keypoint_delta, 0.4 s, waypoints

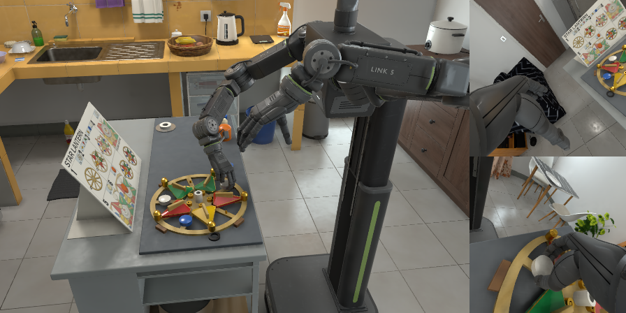R -35 786 1109, 0 100 0, 58 0 -81, 31, tips 13 17 104, 20 61 105, 5 60 105, -9 36 47, -18 35 43. L 62 404 719, 0 100 0, 99 0 11, 81, tips 13 10 103, 18 -89 104, 3 -90 105, -11 -90 102, -24 -88 86. Base. Camera 830, 0 52 85, 100 0 0

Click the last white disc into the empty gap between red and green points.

R500504500509500487491500511t501521495i498489498m499490497r500500500l501499501 L500500500t500500500 B500500500
